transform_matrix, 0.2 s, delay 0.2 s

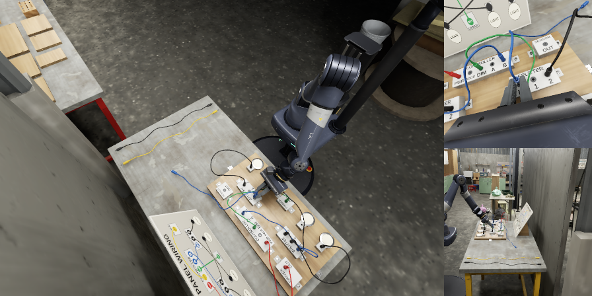R 513 181 78, 70 -9 -71, -9 -100 3, 11. Base. Camera 841 326 1008, -32 -39 -87, -80 60 3
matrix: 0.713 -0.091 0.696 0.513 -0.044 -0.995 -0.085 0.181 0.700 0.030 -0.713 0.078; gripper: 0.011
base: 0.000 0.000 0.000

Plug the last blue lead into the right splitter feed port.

matrix: 0.555 -0.184 0.811 0.513 -0.079 -0.982 -0.169 0.184 0.828 0.030 -0.560 0.075; gripper: 0.000
